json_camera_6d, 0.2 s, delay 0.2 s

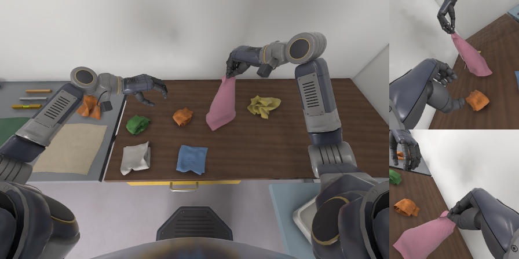R 129 -196 572, -21 34 92, -69 -72 10, 0, tips 14 50 123, 22 50 125, 3 52 127, -13 47 122, -27 49 109. L -142 -117 618, 40 35 85, -83 52 18, 45, tips 15 -17 124, 21 -77 125, 4 -77 125, -12 -77 122, -28 -79 109. Base. Head 0 57. Camera 1470, 0 -54 -84
{"right": {"position": [0.129, -0.196, 0.572], "rotation": [-0.692, 0.610, -0.386, -0.689, -0.717, 0.103], "gripper": 0.000, "thumb": [0.014, 0.050, 0.123], "index": [0.022, 0.050, 0.125], "middle": [0.003, 0.052, 0.127], "ring": [-0.013, 0.047, 0.122], "little": [-0.027, 0.049, 0.109]}, "left": {"position": [-0.142, -0.117, 0.618], "rotation": [0.377, 0.780, -0.500, -0.835, 0.520, 0.181], "gripper": 0.045, "thumb": [0.015, -0.017, 0.124], "index": [0.021, -0.077, 0.125], "middle": [0.004, -0.077, 0.125], "ring": [-0.012, -0.077, 0.122], "little": [-0.028, -0.079, 0.109]}, "base": [0.000, 0.000, 0.000], "head": [-0.001, 1.001]}

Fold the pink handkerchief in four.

{"right": {"position": [0.145, -0.175, 0.570], "rotation": [-0.692, 0.610, -0.386, -0.690, -0.717, 0.104], "gripper": 0.000, "thumb": [0.020, 0.082, 0.102], "index": [0.019, 0.028, 0.114], "middle": [0.005, 0.037, 0.119], "ring": [-0.013, 0.047, 0.122], "little": [-0.027, 0.049, 0.109]}, "left": {"position": [-0.133, -0.115, 0.621], "rotation": [0.378, 0.780, -0.500, -0.834, 0.520, 0.181], "gripper": 0.046, "thumb": [0.015, -0.016, 0.124], "index": [0.021, -0.077, 0.125], "middle": [0.004, -0.077, 0.125], "ring": [-0.012, -0.077, 0.122], "little": [-0.028, -0.079, 0.109]}, "base": [0.000, 0.000, 0.000], "head": [-0.001, 1.001]}
